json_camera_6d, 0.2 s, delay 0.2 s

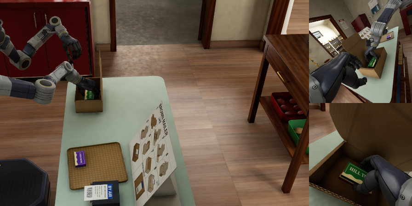R -366 -51 2150, -2 69 72, 99 -6 9, 55, tips 15 11 124, 21 80 125, 4 80 126, -12 81 121, -27 93 108. L -480 -265 2207, 19 95 23, -68 -4 74, 36, tips 15 -21 125, 21 -72 125, 4 -72 125, -13 -72 121, -28 -75 109. Base. Camera 2054, 4 -80 -60
{"right": {"position": [-0.366, -0.051, 2.150], "rotation": [-0.101, -0.723, 0.684, 0.995, -0.058, 0.085], "gripper": 0.055, "thumb": [0.015, 0.011, 0.124], "index": [0.021, 0.080, 0.125], "middle": [0.004, 0.080, 0.126], "ring": [-0.012, 0.081, 0.121], "little": [-0.027, 0.093, 0.108]}, "left": {"position": [-0.480, -0.265, 2.207], "rotation": [-0.710, 0.299, -0.637, -0.677, -0.040, 0.735], "gripper": 0.036, "thumb": [0.015, -0.021, 0.125], "index": [0.021, -0.072, 0.125], "middle": [0.004, -0.072, 0.125], "ring": [-0.013, -0.072, 0.121], "little": [-0.028, -0.075, 0.109]}, "base": [0.000, 0.000, 0.000]}

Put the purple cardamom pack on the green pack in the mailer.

{"right": {"position": [-0.366, -0.051, 2.150], "rotation": [-0.100, -0.723, 0.684, 0.995, -0.058, 0.085], "gripper": 0.068, "thumb": [0.015, 0.005, 0.125], "index": [0.021, 0.088, 0.125], "middle": [0.004, 0.088, 0.126], "ring": [-0.012, 0.088, 0.121], "little": [-0.028, 0.094, 0.107]}, "left": {"position": [-0.481, -0.265, 2.207], "rotation": [-0.710, 0.301, -0.637, -0.677, -0.042, 0.735], "gripper": 0.036, "thumb": [0.015, -0.021, 0.124], "index": [0.021, -0.072, 0.125], "middle": [0.004, -0.073, 0.125], "ring": [-0.013, -0.072, 0.121], "little": [-0.028, -0.075, 0.109]}, "base": [0.000, 0.000, 0.000]}
